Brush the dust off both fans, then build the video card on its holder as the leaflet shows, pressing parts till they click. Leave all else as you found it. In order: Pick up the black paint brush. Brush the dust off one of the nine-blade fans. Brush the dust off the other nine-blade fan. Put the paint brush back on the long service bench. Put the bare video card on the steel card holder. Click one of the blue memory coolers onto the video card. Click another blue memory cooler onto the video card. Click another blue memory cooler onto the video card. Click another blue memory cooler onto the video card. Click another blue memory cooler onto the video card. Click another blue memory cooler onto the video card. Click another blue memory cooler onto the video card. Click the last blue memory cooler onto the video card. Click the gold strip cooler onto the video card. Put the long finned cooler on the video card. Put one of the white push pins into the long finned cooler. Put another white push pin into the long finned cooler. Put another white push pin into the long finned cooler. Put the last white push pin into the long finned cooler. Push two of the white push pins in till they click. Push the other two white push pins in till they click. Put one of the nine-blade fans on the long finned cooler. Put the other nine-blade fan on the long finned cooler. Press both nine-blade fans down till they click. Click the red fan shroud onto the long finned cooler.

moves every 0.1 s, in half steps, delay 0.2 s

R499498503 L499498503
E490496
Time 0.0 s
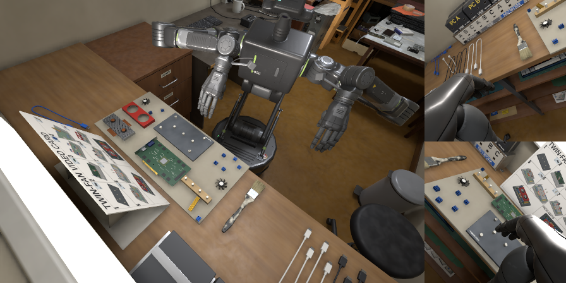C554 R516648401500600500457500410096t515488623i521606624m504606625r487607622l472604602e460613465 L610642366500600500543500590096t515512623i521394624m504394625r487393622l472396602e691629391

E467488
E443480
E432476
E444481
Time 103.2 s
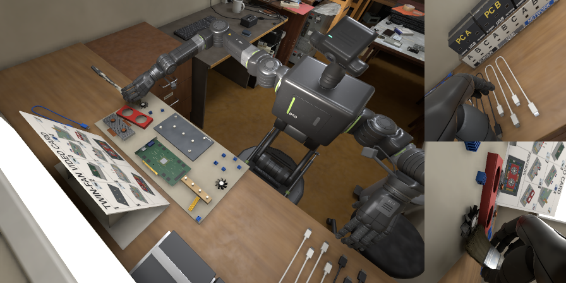C554 R420668430414551503494496400032t515523624i521570625m504570625r487565622l472568609e520625500 L609642289500600500566500575096t515512623i521394624m504394625r487393622l472396602e695629291

R518466505499492502500e516490511
R517480500500486500500r501497499e510496507
R518488498500482500500e514514512
R521494498500478500500
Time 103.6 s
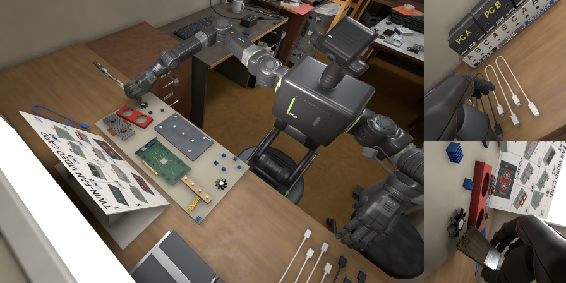C554 R424663431414550501496495400033t515523625i521571625m504570625r487565621l472568609e523623503 L609642289500600500566500575096t515512623i521394624m504394625r487393622l472396602e695629291

R522494496500476500500
R523498494500474500500
R521498495499476502500
R515496496499484502500
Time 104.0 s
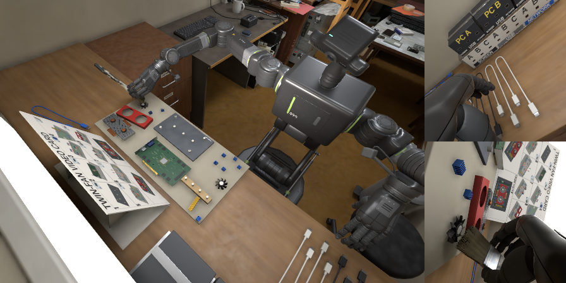C554 R428662430415551487512495401033t515522625i521570625m504570625r487565621l472568609e526627505 L609642289500600500566500575096t515512623i521394624m504394625r487393622l472396602e695629291

hold
hold
hold
R499512497503498499500
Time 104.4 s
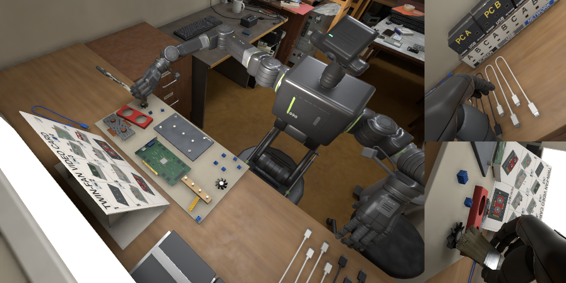C554 R430661429416550479521495402033t515522625i521570625m504570625r487565621l472568609e527632506 L609642289500600500566500575096t515512623i521394624m504394625r487393622l472396602e695629291

R495524497
R486534500
R477532501
R487518484
R500504468
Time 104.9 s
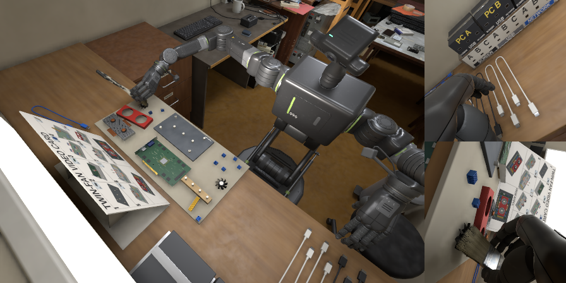C554 R429666428416551479522496403033t515522625i521570625m504570625r487565621l472568609e526632505 L609642289500600500566500575096t515512623i521394624m504394625r487393622l472396602e695629291

R502498497
R497500532
R501498513t502531490
R505496475t502529491
